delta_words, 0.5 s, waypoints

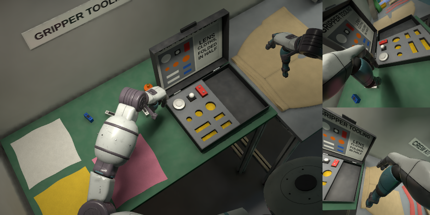R 416 1162 866, 0 100 0, -27 0 96, 119, tips 21 -14 152, 30 130 154, 6 130 155. L -73 1377 774, 0 100 0, -57 0 -82, 38, tips 21 -29 153, 30 -87 154, 6 -87 154. Base. Camera 1490, -4 87 49, 100 4 0

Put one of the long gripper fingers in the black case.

R right 0 L left 59 down 22 away 34 cw 18t500500500i500500500m500500500
